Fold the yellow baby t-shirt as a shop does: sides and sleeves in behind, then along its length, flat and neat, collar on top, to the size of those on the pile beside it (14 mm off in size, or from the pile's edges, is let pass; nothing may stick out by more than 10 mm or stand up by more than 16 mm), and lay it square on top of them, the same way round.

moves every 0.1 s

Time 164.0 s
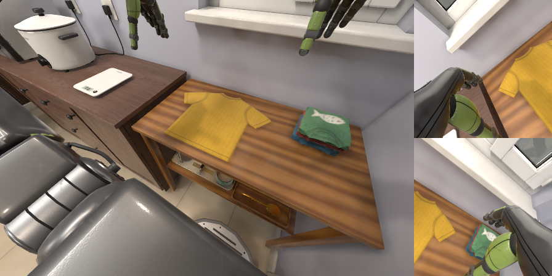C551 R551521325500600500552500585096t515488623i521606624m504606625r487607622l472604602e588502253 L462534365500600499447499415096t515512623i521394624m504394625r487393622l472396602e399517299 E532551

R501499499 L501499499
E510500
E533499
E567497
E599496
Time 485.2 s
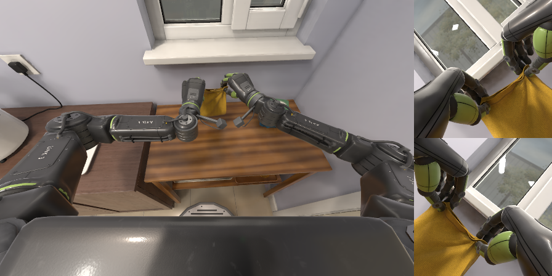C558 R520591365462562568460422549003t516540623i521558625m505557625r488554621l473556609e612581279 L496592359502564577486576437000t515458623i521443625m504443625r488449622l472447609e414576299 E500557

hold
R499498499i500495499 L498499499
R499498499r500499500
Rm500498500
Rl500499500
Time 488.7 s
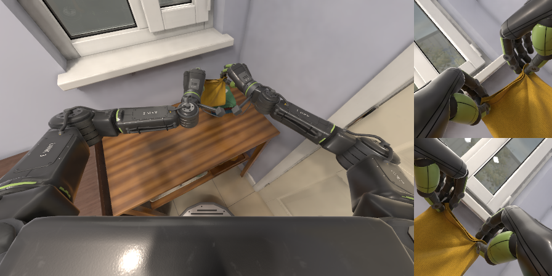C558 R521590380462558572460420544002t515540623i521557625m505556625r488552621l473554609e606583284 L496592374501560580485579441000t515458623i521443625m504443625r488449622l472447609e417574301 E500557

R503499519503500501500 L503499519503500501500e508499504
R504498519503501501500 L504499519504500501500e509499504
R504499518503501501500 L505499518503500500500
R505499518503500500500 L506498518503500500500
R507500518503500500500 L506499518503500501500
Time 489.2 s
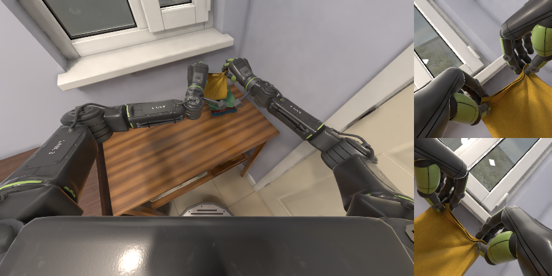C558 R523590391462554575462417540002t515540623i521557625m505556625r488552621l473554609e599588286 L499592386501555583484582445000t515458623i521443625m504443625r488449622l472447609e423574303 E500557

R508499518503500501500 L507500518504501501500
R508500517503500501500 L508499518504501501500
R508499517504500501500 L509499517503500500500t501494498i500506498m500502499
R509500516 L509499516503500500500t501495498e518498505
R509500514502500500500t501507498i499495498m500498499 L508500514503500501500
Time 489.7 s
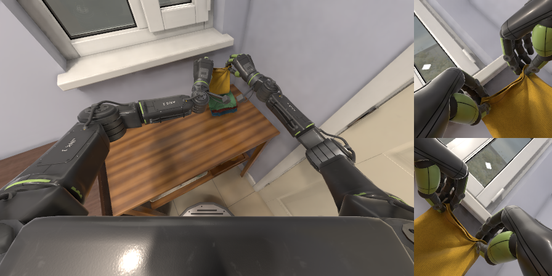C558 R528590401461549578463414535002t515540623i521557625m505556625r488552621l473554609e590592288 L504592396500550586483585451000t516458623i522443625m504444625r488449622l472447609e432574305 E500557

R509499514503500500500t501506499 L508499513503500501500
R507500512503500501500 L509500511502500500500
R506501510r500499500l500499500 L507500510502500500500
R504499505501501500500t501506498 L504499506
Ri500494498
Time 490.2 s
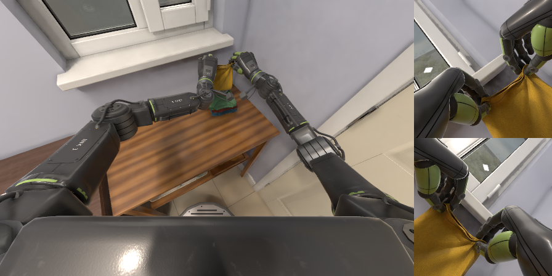C558 R532591407461546580464413532001t515541623i521557625m504556625r488551621l473553609e584593291 L508592401500548588482587453000t516458623i522443625m504444625r488449622l472447609e439575306 E500557

hold
hold
hold
hold
hold
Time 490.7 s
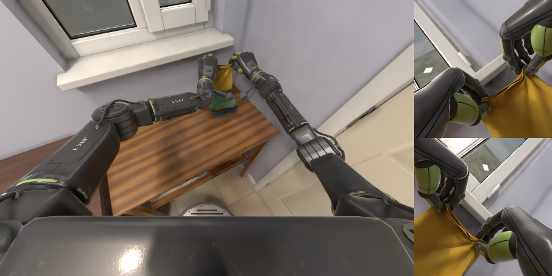C558 R532591407461546580464413532001t515540623i521557625m504556625r488551621l473553609e584593291 L508592401500548588482587453000t516458623i522443625m504444625r488449622l472447609e439575306 E500557

hold
R498499502501499500500 L499499501
R498499506 L498499503501500500500
R497499508501500500500 L498499505502500500500
R497499508502500500500 L498500506
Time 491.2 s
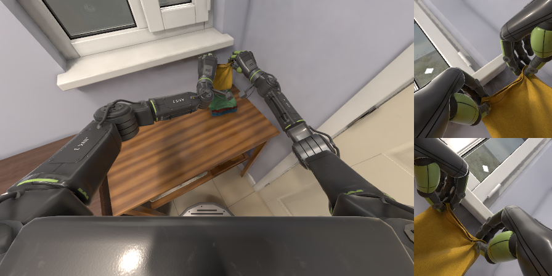C558 R531591410460545580464412531001t515540623i521557625m504556625r488551621l473553609e581593293 L508593404500546589482587455000t516458623i522443625m504444625r488449622l472447609e441575307 E500557

R497501508502500500500 L498500506502500501500
R497502508502500501500 L497500506
R497501508 L498502506502500500500
R497501508502500500500 L498502507502500500500
R498502508502501500500 L498502507502500501500
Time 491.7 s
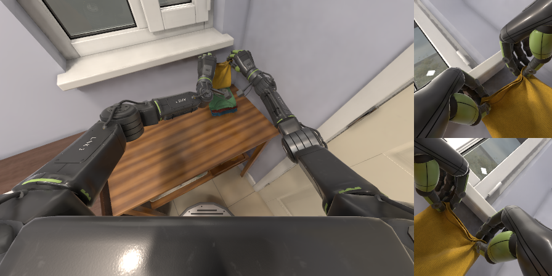C558 R530593416460541582464411528001t515541623i521557625m504556625r488551621l473553609e573591297 L507594408500543590481588457000t516458623i522443625m504444625r488449622l472447609e444575306 E500557

R497504508502500500500 L497503507502500500500
R498504507502500500500 L498504507502500500500
R498505506502500500500 L498505508502500500500
R498504506 L498504506502500500500
R497502503501500501500 L498504504
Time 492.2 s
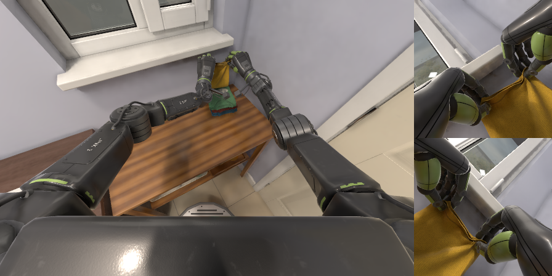C558 R530596421460538583465410525001t515541623i521557626m504556625r488551621l473553609e563582303 L506597413499540592481590461000t516458623i522443625m504444625r488449622l472447609e450576306 E500557

R497501499e485475512 L498503503
Re492486506 L498503502
L498501501
hold
hold
hold
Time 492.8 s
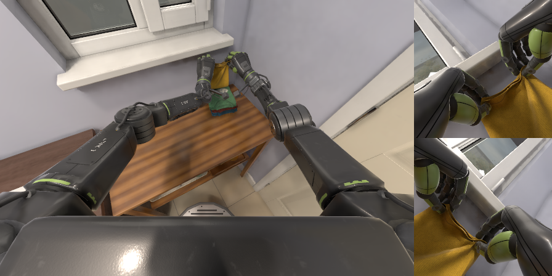C558 R529596421460538583466409525001t515541623i521557626m504556625r488551621l473553609e559576306 L506598414499540592481590460000t516458623i522443625m504444625r488449622l472447609e453577306 E500557

R499497496
hold
L499497497
hold
hold
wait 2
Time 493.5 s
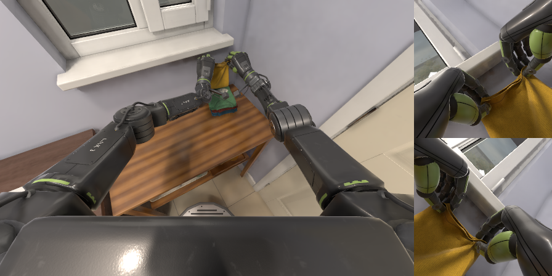C558 R529596421460538583466409525001t515541623i521557626m504556625r488551621l473553609e559576306 L506598414499540592481590460000t516458623i522443625m504444625r488449622l472447609e452577306 E500557

Re503509497 L500498498
Re507519494 Le502500502
Re508523494 Le499503503
Re507523495 L499497499e497507503
R500496497e507522497 Le495509503
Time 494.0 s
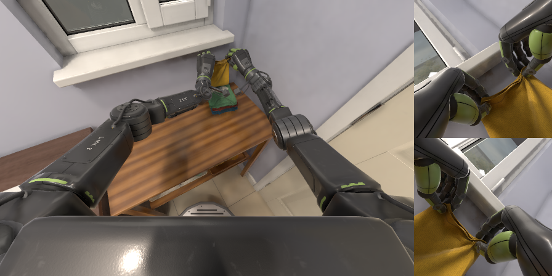C558 R529592421460538583466409525001t515541623i521557626m504556625r488551621l473553609e563582303 L506594414499540592481590461000t516458623i522443625m504444625r488449622l472447609e450574307 E500557

Re507521498 Le495510503
R500497498e507519500 L499498498e495511503
Re507517501 Le495511503
R500498498e506515501 Le496510503
Re504513502 Le498509502
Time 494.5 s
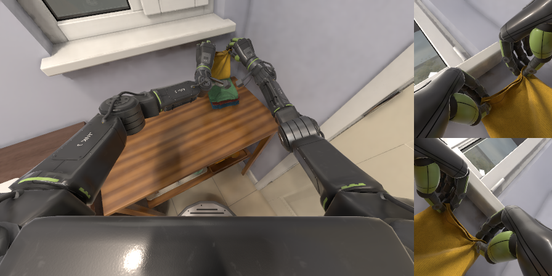C558 R529582421459538583466409525001t515541623i521557626m504556625r488551621l473553609e568583302 L506583414499540592481590460000t516458623i522443625m504444625r488449622l472447609e446569308 E500557

Re503510502 Le499508502
Re502506502 L499499498e500506501
R499499498e500503502 Le501504501
Re499500502 L499499499
hold
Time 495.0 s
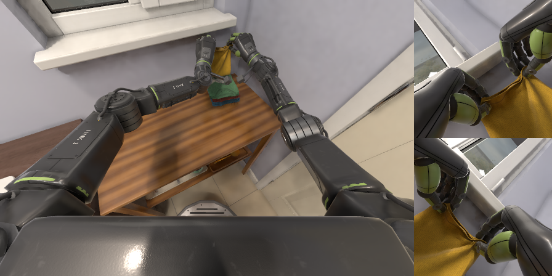C558 R529578421459538583466409525001t515541623i521557626m504556625r488551621l473553609e570583302 L506579414499540592481590460000t516458623i522443625m504444625r488449622l472447609e445568309 E500557

R500498499
hold
hold
R499498499 L500499499
R500499500 L501498500
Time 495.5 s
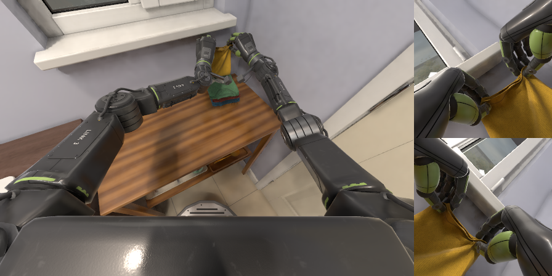C558 R529578421459538583466409525001t515541623i521557626m504556625r488551621l473553609e569582303 L506579414499540592481590461000t516458623i522443625m504444625r488449622l472447609e445568309 E500557

R500499501
R500500501 L500498501
R500500501 L500499501
R500501501 L500500501
R500500500 L499501501
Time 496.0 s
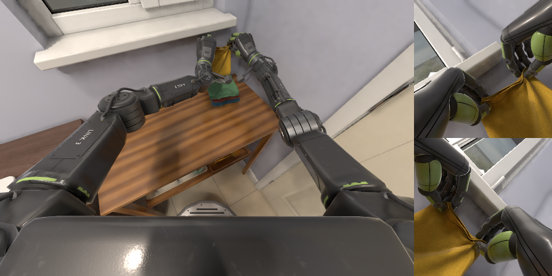C558 R530579423459538583466409525001t515541623i521557626m504556625r488551621l473553609e567580304 L507580416499540592481590461000t516458623i522443625m504444625r488449622l472447609e447568309 E500557

R499500499 L499502500
R499500499
hold
hold
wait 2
R500499497
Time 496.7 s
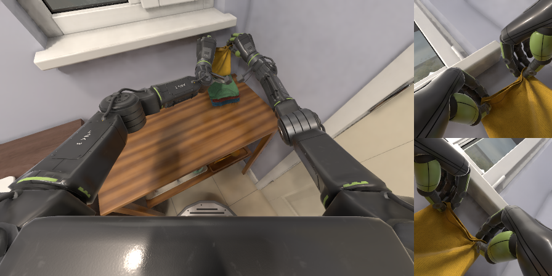C558 R530579423459538583466409525001t515541623i521557626m504556625r488551621l473553609e566579305 L507580416499540592481590461000t516458623i522443625m504444625r488449622l472447609e448568309 E500557

R501499496
hold
hold
hold
R500497494 L500499494
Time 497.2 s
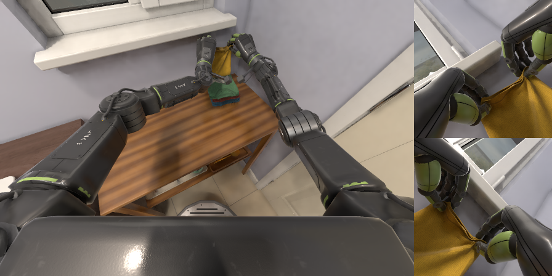C558 R530579423459538583466409525001t515541623i521557626m504556625r488551621l473553609e567580304 L507580416499540592481590461000t516458623i522443625m504444625r488449622l472447609e448568309 E500557

R501498490 L500499490
R502499488 L501499487499500500500
R501499487499500500500 L501499486
R501499485 L501500485
R502499484499500499500 L502501485499500500500
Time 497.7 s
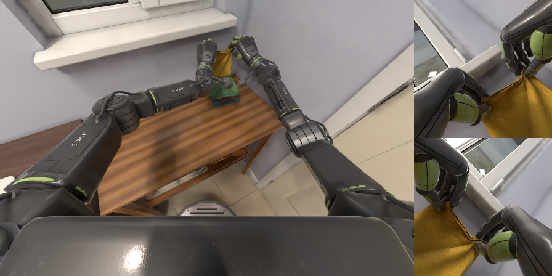C558 R531579416460539583465410526001t515541623i521557626m504556625r488551621l473553609e574586299 L507581409499541591481589459000t516458623i522443625m504444625r488449622l472447609e443570308 E500557

R502501484498500499500 L502502484498500500500
R503502483498500500500 L503502482498500499500e492500499
R503503482498500500500 L502504482498500499500
R503505482498500499500 L502504482498500499500
R502505483498500499500 L503506483497500500500
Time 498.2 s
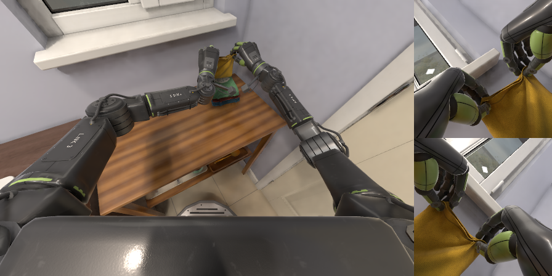C558 R533582407460543581464412530001t515540623i521557626m504556625r488551621l473553609e585590293 L509583400500545589482588456000t516458623i522443625m504444625r488449622l472447609e438571308 E500557

R502506484498500500500 L502506484
R502506486498500500500 L502507485498500499500
R502507487 L502508486498500499500
R502507487498500499500 L502508487
R502508488 L502509488499500500500
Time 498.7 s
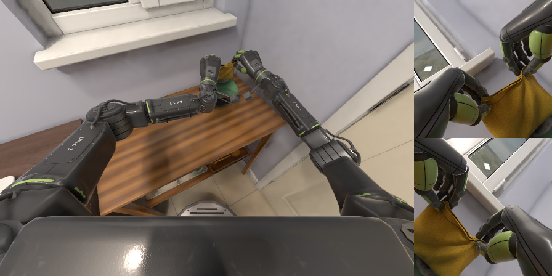C558 R534587400461547579463413533001t515540623i521557625m504556625r488551621l473553609e593592287 L511588392500548588482586453000t516458623i522443625m504444625r488449622l472447609e436574306 E500557

R502507489499499500500 L501509489498500499500e500503499
R501508490499499500500 L501508490
R501507492499500499500 L501507491499500500500
R500507493 L501507492499500500500
R500504495499500500500 L500504495
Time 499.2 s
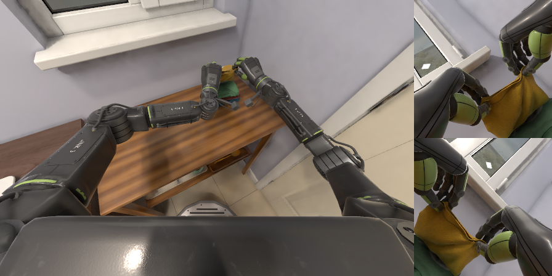C558 R535591396461548578463414535001t515540623i521557625m504556625r488551621l473553609e595595284 L512593388500550587483585451000t516458623i522443625m504444625r488449622l472447609e436577306 E500557

hold
hold
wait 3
R498498500
hold
hold
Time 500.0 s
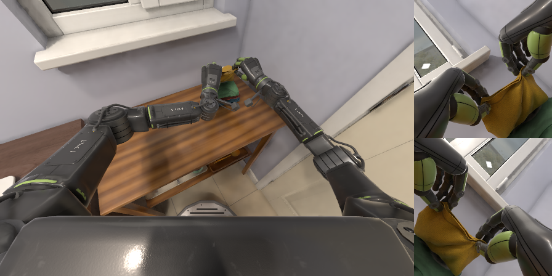C558 R535591396461549578463414535001t515540623i521557625m504556625r488551621l473553609e595594284 L512593388500550587483585451000t516458623i522443625m504444625r488449622l472447609e436577305 E500557

hold
R500502497 L499502497499500500500
R500505494499500500500 L500506494
R500508492 L501508492499500499500
R501509492498500499500 L501509491499500499500
R501509492 L501510492498500500500
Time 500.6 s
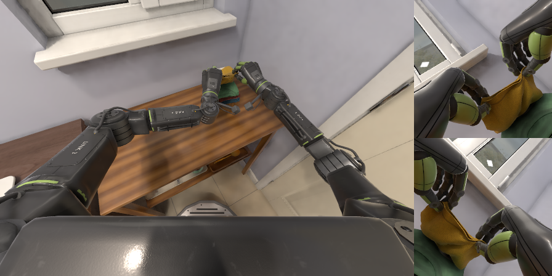C558 R535595394461550577463415537001t515540623i521557625m504556625r488551621l473553609e597596281 L512597385501552586483584449000t516458623i522443625m504444625r488449622l472447609e436579305 E500557

R501509493499500499500 L500511493498500500500
R500511493499500500500 L500511493
R500510494499500500500 L500511494499500500500e502503499
R500510495 L501510495
R500509496499500499500 L500509495499500499500
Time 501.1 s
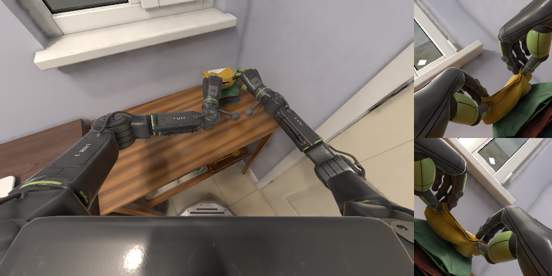C558 R536601391461552576462416538001t515540623i521557625m504556625r488551621l473553609e597599278 L513603382501554584483583447000t516458623i522443625m504444625r488449622l472447609e437582304 E500557

R499509496 L500509496
R499507496499500500500 L500506497
L500503498
hold
R499499499 L499499499
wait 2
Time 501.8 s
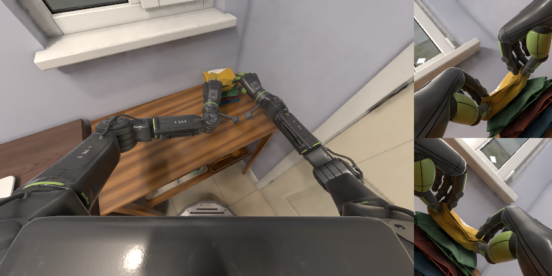C558 R536605390461553575462416540001t515540623i521557625m504556625r488551621l473553609e596600277 L513607381501555584484583446000t516458623i522443625m504444625r488449622l472447609e437584303 E500557

hold
hold
L499499500
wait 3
R499497500t501505498 L500498500t500496499i499505499r500499500
R498496501t501500500i499498499m500501500r500504500l500504500 L500497500t500501500i499501499m500499500r499496500l500496500
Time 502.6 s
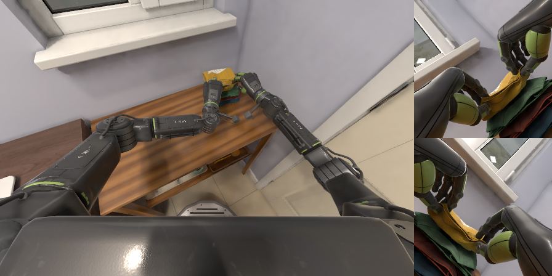C558 R536604390461553575462416540001t515540623i521557625m504556625r488551621l473553609e596600277 L513607381501555584484583446000t515459623i521444625m504444625r488449622l472446609e437584303 E500557

R498496501t500495501i500501500m500503500r500508500l500506500 L500496501t500506501i499498500m500497501r500492500l501494500
R498496501t500491501i500505500m500507500r500511500l500510500 L499496501t500510501i500494500m500494501r500489500l500491500
Rt500490501i500506500r500509500 L499496500t500510501i500493500m500494500l500493500
R499497499t500494500i500505500m500505500r500506500l500507500 L499497500i500494500m500495500r500494500l500493500
R498497498t500495500i500505500m500505500r500505500l500506500 Lt500505500i500495500m500495500r500495500l500494500
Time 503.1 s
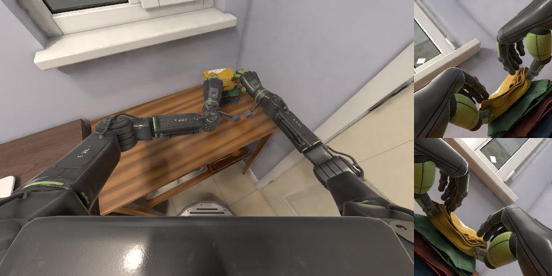C558 R536603390461553575462416540019t515530624i521564625m504563625r488564621l473565609e596599278 L514605382501555584484583446019t515470624i521436625m504436625r488436622l473435609e437583303 E500557

Rt500496500i500505500m500505500r500505500l500506500 L500498498499500500500t500505500i500496500m500495500r500495500l500494500
R499498496499500500500 L500498496
R500498493t500496500i500503500m500504500r500503500l500504500 L501498494499500500500t500504500i500497500m500497500r500497500l500496500
R501498491499500499500i500502500r500502500 L502499491498500499500m500498500r500498500
R501498489498500499500r500502500 L502499489498500499500i500498500m500498500r500498500
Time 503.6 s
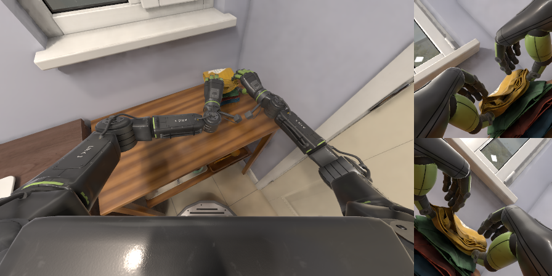C558 R536603388462555574461417541030t515524624i521569625m504570625r488570621l472572609e599598277 L515605379501557582484581444030t515476624i521431625m504431625r488431622l473428609e437583303 E500557

R501497489497500499500i500501500 L502499489497500500500e499498501
R502497489496500499500 L502498489496500499500
R502497489495500499500 L502498488495500499500
R502498488495500498500 L501498488495500499500
R501497490494500498500 L501497490494500498500
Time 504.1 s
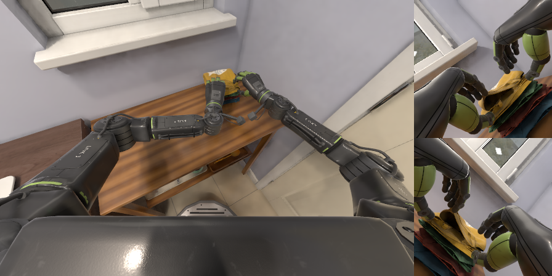C558 R537603382463561570460422547031t515524624i521570625m504570625r488570621l472572609e608589276 L516605374502563578485577438031t515476624i521430625m504430625r488430622l473428609e436583303 E500557

R501496492493500498500 L501497492493500498500
R501495494491500498500 L500496494491500498500
R501494495489500498500 L500495495489500497500
R501492496489500497500 L500493495489500497500e498491504
R501491497489500497500 L500492496489500497500
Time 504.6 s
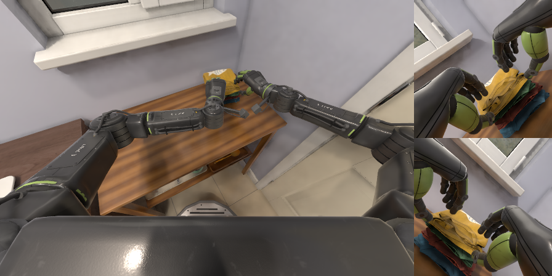C558 R538601379465574558457433560031t515524624i521570625m504570625r488570621l472572609e615569282 L517604370505575565489566425031t515476624i521430625m504430625r488430622l473428609e435581304 E500557

R500491497489500497500 L500491497490500497500
R500491498490500497500 L499491498490500498500
R498491499491500497500 L499491499490500498500
R499491499492500498500 L499492500492500498500
R500494499495500498500 L499495499495500499500
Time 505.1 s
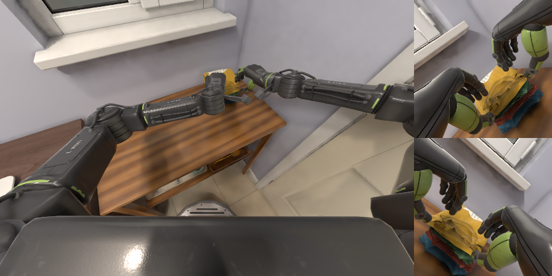C558 R538598377469585543455447572031t515524624i521570625m504570625r488570621l472572609e614547287 L517600369509586550491550414031t515476624i521430625m504430625r488430622l473428609e435577305 E500557

hold
hold
R499498499
hold
R501498500 L501499500 B499502500
R504499501 L505499501 B498505500
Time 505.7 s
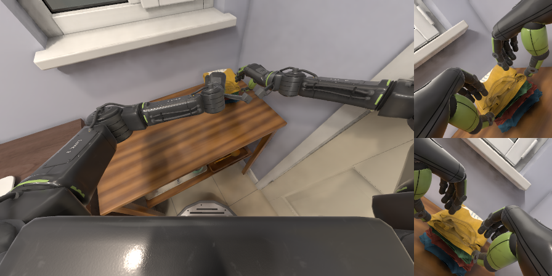C558 R538598377470586542454448572031t515524624i521570625m504570625r488570621l472572609e613544288 L517600369508587549491550414031t515476624i521430625m504430625r488430622l473428609e435577306 E500557

R507499502 L507498502 B497508500
R509498503 L508498503 B496511500
R511498503 L510499503e512495503 B496512500
R510498503 L510499503e512496502 B496511500
R509499503 L510498503e511499501 B496510501
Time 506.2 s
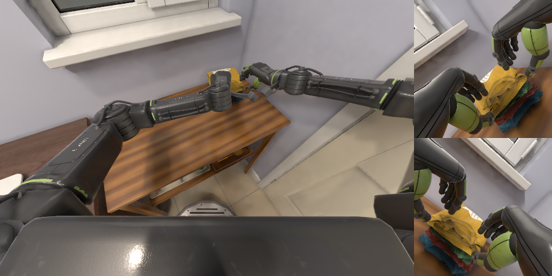C558 R544598380470586542454448572031t515524624i521570625m504570625r488570621l472572609e615544287 L523600371509587549491550414031t515476624i521430625m504430625r488430622l473428609e441576307 E500557

R508500502 L508499502e508499501 B497508501
R504499500 B498504500
L500499500
hold
hold
